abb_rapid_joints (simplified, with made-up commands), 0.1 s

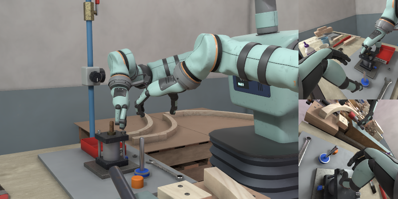R joints 72 39 -51 99 99 -80 20, 502 -3 129, 0 0 -100, 34 94 0, 10, tips 15 24 91, 15 56 92, 5 37 62. L joints 54 76 -36 130 91 -61 85, 449 130 200, -11 -56 -82, -98 20 0, 60, tips 12 -3 105, 20 -75 105, 6 -76 105. Torso joints 222. Base. Camera 705 865 346, -30 -94 -15, -95 31 0
T_ROB_R: MoveAbsJ [71.9,39.3,-50.6,99.0,98.7,-79.7,20.0], v10, fine, tool0;
T_ROB_R: g_MoveTo 10.1;
T_ROB_R: Set_thumb [14.5,23.6,91.0];
T_ROB_R: Set_index [14.7,55.7,91.7];
T_ROB_R: Set_middle [5.2,36.8,62.3];
T_ROB_L: MoveAbsJ [54.3,75.7,-36.2,130.0,91.1,-60.7,85.2], v10, fine, tool0;
T_ROB_L: g_MoveTo 60.1;
T_ROB_L: Set_thumb [12.3,-2.8,104.9];
T_ROB_L: Set_index [20.4,-75.3,105.1];
T_ROB_L: Set_middle [5.6,-75.6,105.2];
Set_torso [222.5];
Set_base [0.0,0.0,0.0];

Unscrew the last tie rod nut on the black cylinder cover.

T_ROB_R: MoveAbsJ [71.6,39.2,-50.6,99.0,98.4,-79.5,19.8], v20, fine, tool0;
T_ROB_R: g_MoveTo 10.2;
T_ROB_R: Set_thumb [14.6,23.1,91.1];
T_ROB_R: Set_index [15.0,56.3,91.4];
T_ROB_R: Set_middle [5.2,36.7,62.2];
T_ROB_L: g_MoveTo 60.3;
T_ROB_L: Set_thumb [12.4,-2.5,104.8];
T_ROB_L: Set_index [20.4,-74.9,105.1];
T_ROB_L: Set_middle [5.6,-75.8,105.3];
Set_base [0.1,0.0,0.0];
